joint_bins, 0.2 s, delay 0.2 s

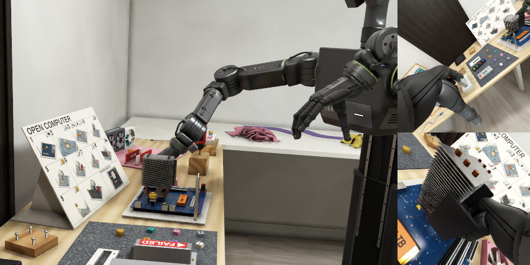R joints 70 59 -102 95 33 -50 85, 551 -335 62, 1 0 -100, 95 -33 1, 7, tips 10 26 105, 14 54 105, 6 37 58, -9 34 52, -19 34 47. L joints 132 74 -123 113 99 -56 7, 493 294 351, 0 0 -100, -87 50 0, 81, tips 13 10 103, 18 -89 104, 3 -90 105, -11 -90 102, -24 -88 86. Torso joints 748. Base. Camera 1113 924 513, -47 -86 -20, -88 47 6

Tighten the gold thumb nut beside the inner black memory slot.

128 128 128 128 128 128 128 46 122 128 128 133 127 128 128 128 128 128 128 128 128 128 128 128 128 128 128 128 128 128 255 128 128 128 128 128 128 128 128 128 128 128 128 128 128 128 128 128 128 128
